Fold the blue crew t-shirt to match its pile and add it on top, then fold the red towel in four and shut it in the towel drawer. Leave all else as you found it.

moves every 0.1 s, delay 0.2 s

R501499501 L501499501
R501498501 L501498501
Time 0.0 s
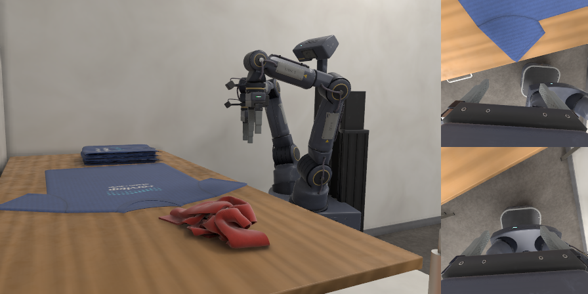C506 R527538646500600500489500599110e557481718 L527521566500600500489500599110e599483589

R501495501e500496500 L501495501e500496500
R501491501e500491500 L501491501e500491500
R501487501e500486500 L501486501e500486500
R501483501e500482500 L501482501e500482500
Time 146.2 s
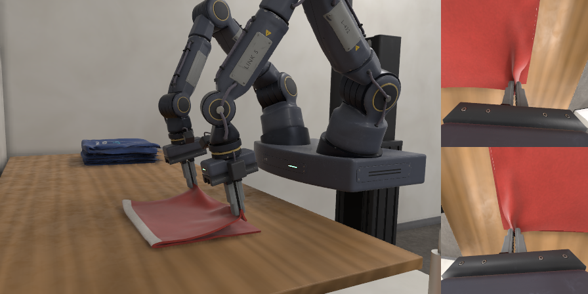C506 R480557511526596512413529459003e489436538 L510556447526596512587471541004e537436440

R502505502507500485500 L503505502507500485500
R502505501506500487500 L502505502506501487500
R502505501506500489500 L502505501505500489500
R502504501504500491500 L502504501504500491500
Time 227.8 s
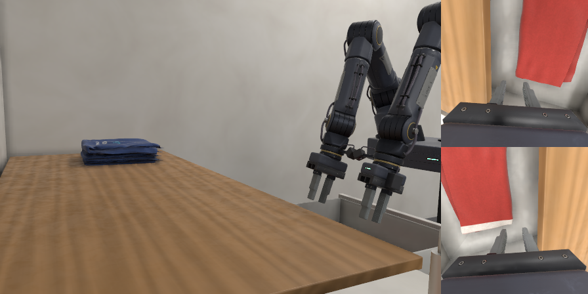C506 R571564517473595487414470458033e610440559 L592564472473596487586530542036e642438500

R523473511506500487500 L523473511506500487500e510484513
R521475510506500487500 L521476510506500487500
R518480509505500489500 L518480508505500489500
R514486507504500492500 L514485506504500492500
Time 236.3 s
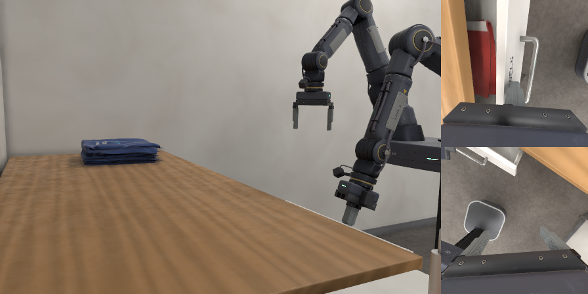C506 R579520581500600500414500552110e626409617 L580582489466592483583538540000e629457513

L488499494499500503500
L490499495
L492499496499500502500
L494499497
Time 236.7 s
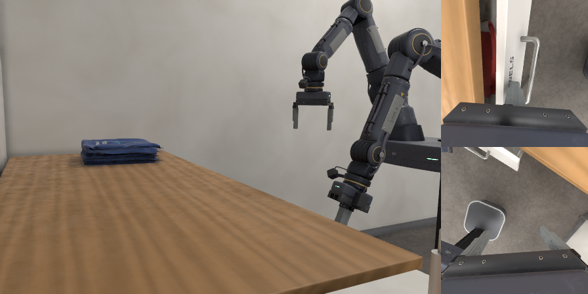C506 R579520581500600500414500552110e626409617 L575583487462591482582542540000e629459512

L496499498
L499499499499500501500
hold
hold
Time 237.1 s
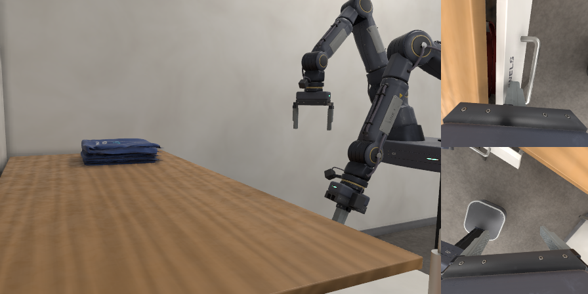C506 R579520581500600500414500552110e626409617 L573583486462590481581543540000e628460513

hold
L499499499
L498499499
L497499498
L497499498
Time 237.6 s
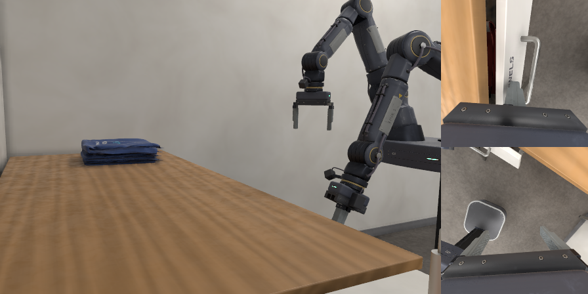C506 R579520581500600500414500552110e626409617 L572583485461590481581543539000e628460513

L497499498
L497499498
L497498498
L497498498
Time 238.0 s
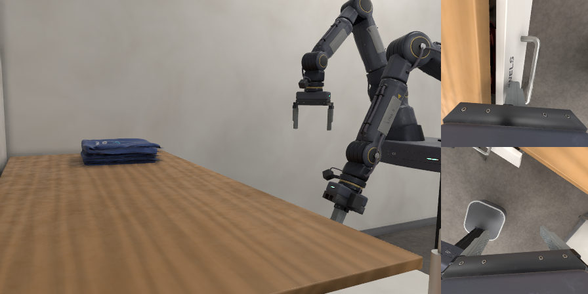C506 R579520581500600500414500552110e626409617 L571583485461590481581543539000e628461513

L497498498
L497499498500500501500
L497499498
L497499499
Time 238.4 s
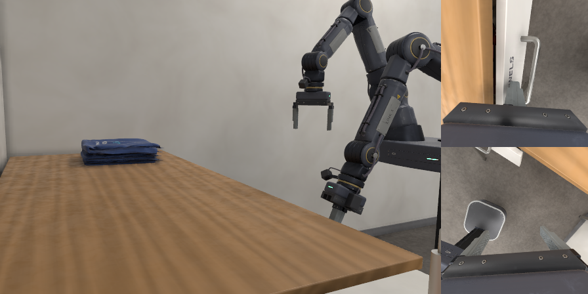C506 R579520581500600500414500552110e626409617 L570583484461590481581543539000e628462512

L497498498
L497498498
L497498498
L497498499
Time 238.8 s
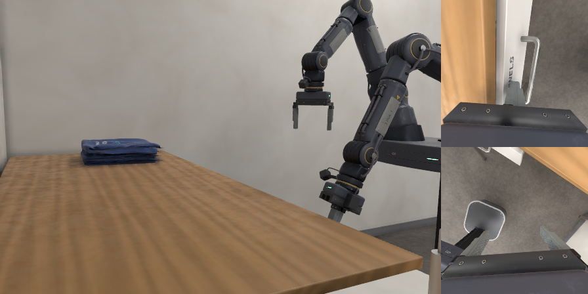C506 R579520581500600500414500552110e626409617 L568582483461590481581543539000e628462512

L497499498
L497499498
L497498498
L497498498
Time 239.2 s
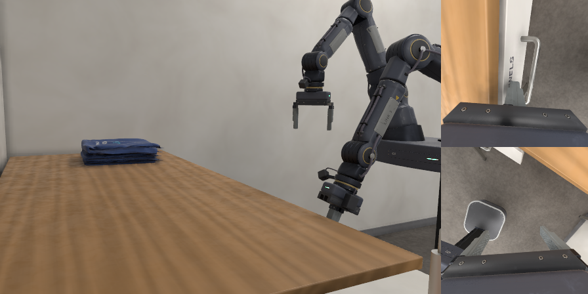C506 R579520581500600500414500552110e626409617 L567582483461590481581543539000e627463512

L497498498
L497498498500500501500
L497499499e499503502
L498500499e499503503
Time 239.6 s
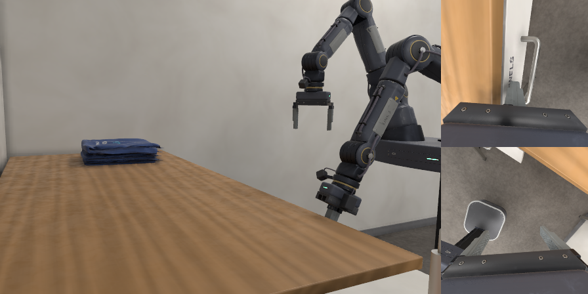C506 R579520581500600500414500552110e626409617 L565582482461590481581544539000e627463511

L497500499
L496500498
L501500500
hold
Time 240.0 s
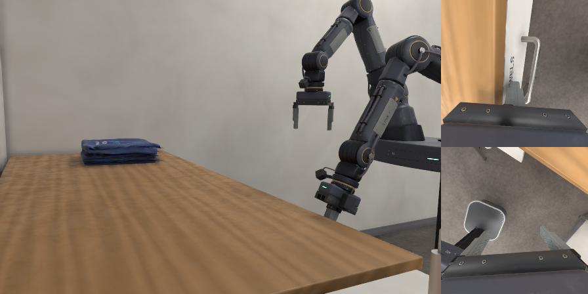C506 R579520581500600500414500552110e626409617 L565582482461590481581543540000e627464512

hold
L500500500
hold
hold
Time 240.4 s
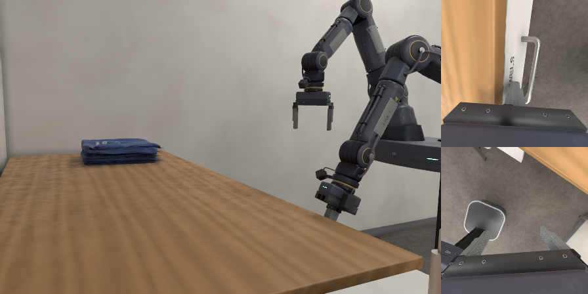C506 R579520581500600500414500552110e626409617 L565582482461590481581544539000e627464512

L504498502500500500510
L509494504501500499508
L516490507501500497500
L521485509502500497518
L525480510503498496500
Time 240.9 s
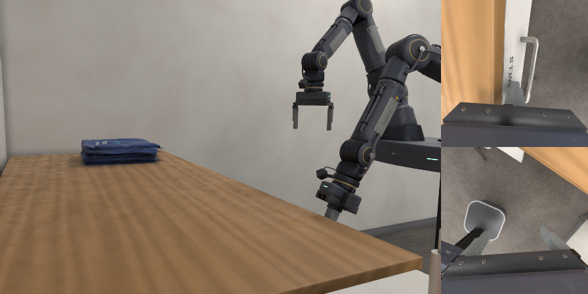C506 R579520581500600500414500552110e626409617 L567581483462591482581543540008e628460513

L527475509504496495527
L527470508505494494500
L526468505505491493535
L524466502506490493500
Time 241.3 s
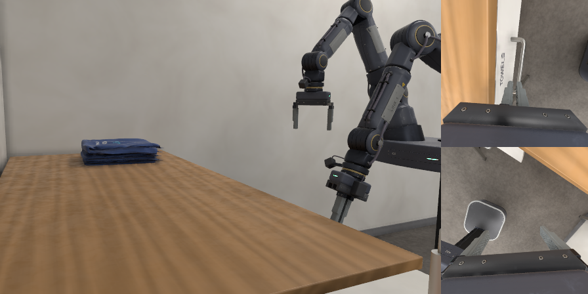C506 R579520581500600500414500552110e626409617 L577572487468593485582536544020e633448514

L523466500506490494521
L523465498506491494500
L522466498505491494515e517477508
L522466498505490494500e517478508
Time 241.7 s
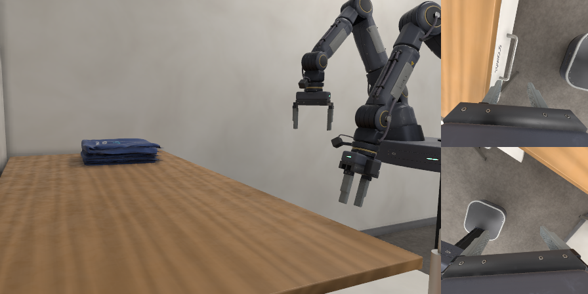C506 R579520581500600500414500552110e626409617 L586559488477597489578525558063e640436517

L523465500506489494509e518479507
L523466500505488495500
L522468501504486495508
L521469502503485495500
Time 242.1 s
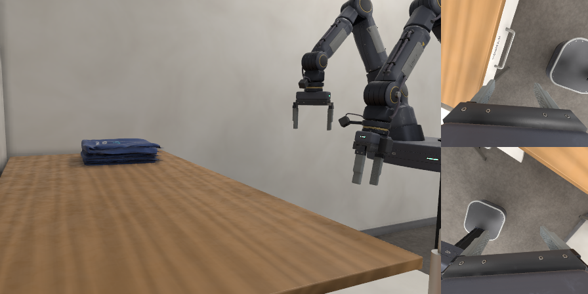C506 R579520581500600500414500552110e626409617 L595545487487599494570514570085e648427520

L521469502503485496508
L522470502503485496500
L521470502503485496506
L518474502502487496500
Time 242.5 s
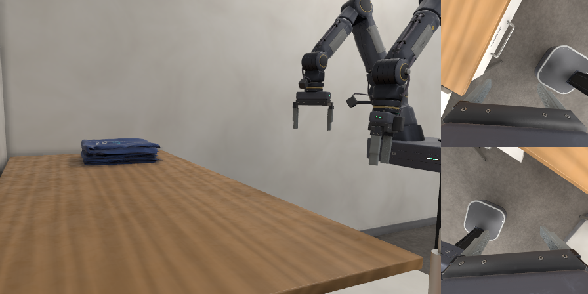C506 R579520581500600500414500552110e626409617 L604532488493600496555507583101e657420524

L515479502502489497500e511493509
L512484502502492497500
L509488501501494498500
hold
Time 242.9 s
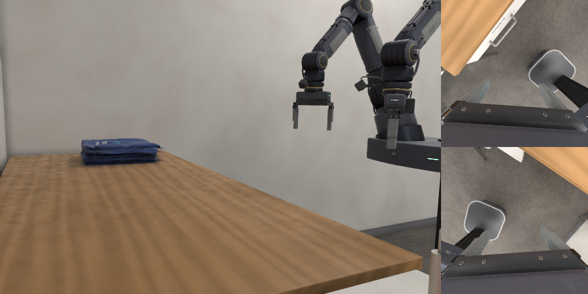C506 R579520581500600500414500552110e626409617 L610522489498600499539502592107e662416527

hold
hold
hold
hold
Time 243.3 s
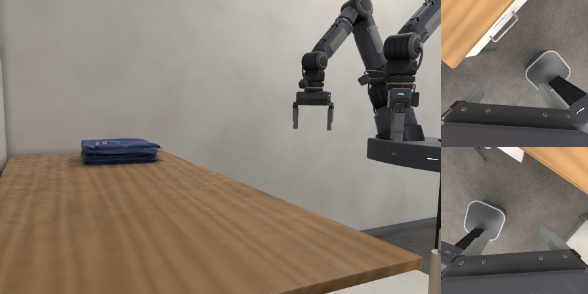C506 R579520581500600500414500552110e626409617 L612520489500600499536501593107e663416528

hold
hold
L501499500
hold
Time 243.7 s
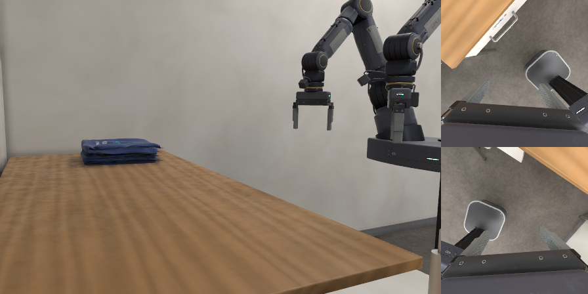C506 R579520581500600500414500552110e626409617 L612520489500600499536501593107e663416528

hold
hold
hold
hold
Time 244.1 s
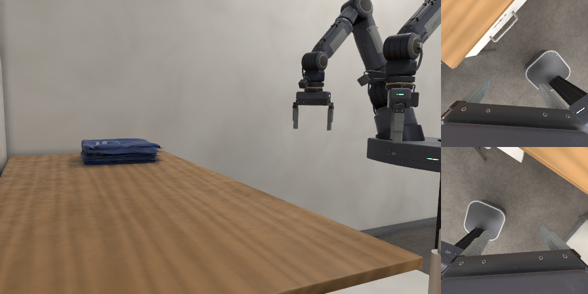C506 R579520581500600500414500552110e626409617 L612520489500600499536501593107e663416528

done
